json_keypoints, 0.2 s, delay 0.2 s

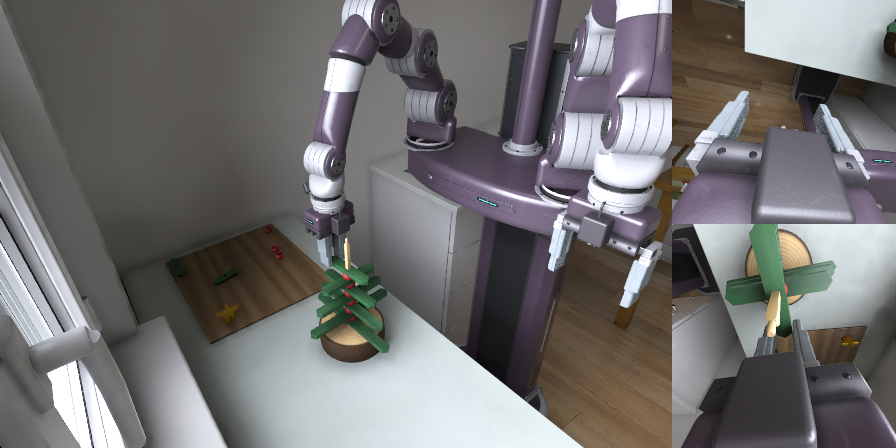R 439 -95 988, 0 1 -100, 100 7 0, 26. L 282 347 1120, 0 0 -100, 0 -100 0, 94. Base. Camera 842 544 1529, -47 -71 -52, -81 58 -6
{"right": {"points": [438.3, -95.8, 1107.6, 416.0, -96.8, 987.5, 461.6, -93.4, 987.8]}, "left": {"points": [281.8, 347.0, 1240.2, 282.0, 290.2, 1120.1, 281.9, 404.2, 1120.3]}, "base": [0.0, 0.0, 0.000]}

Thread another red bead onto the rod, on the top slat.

{"right": {"points": [439.1, -99.2, 1113.5, 413.0, -100.6, 993.5, 465.7, -96.6, 993.6]}, "left": {"points": [282.0, 346.7, 1240.2, 282.1, 290.1, 1120.0, 282.1, 404.1, 1120.3]}, "base": [0.0, 0.2, 0.000]}
